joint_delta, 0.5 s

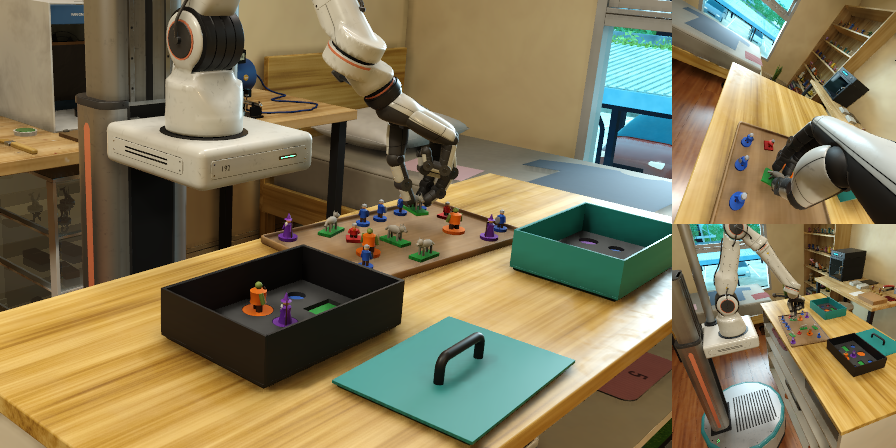R joints 0 11 135 -97 -41 67, 482 136 915, 2 4 -100, 49 87 4, 8, tips 21 52 177, 34 80 178, 9 82 177, -14 57 88, -30 57 79. Torso joints 559. Base. Camera 1317 -1050 1314, -62 72 -31, 74 67 6

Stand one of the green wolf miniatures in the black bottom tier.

R614473469434486606492t501508498i499495498m500496498r500502492l500502494 B500500500
